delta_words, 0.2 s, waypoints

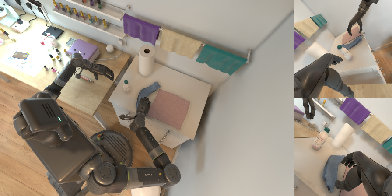R 15 1005 392, 9 92 38, 23 -39 89, 58, tips 15 10 124, 21 83 125, 4 83 125, -13 84 121, -28 86 110. L -255 966 577, 18 98 -1, -98 18 6, 96, tips 15 12 123, 21 -106 124, 4 -106 125, -13 -107 122, -28 -104 102. Base. Camera 1397, 4 91 41, 100 -5 0

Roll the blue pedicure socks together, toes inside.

R left 11 down 14 near 15 tipaway 3 ccw 1 tipright 1 open 1t500500500i500500500r500500500l500500500 L right 0 B500500500
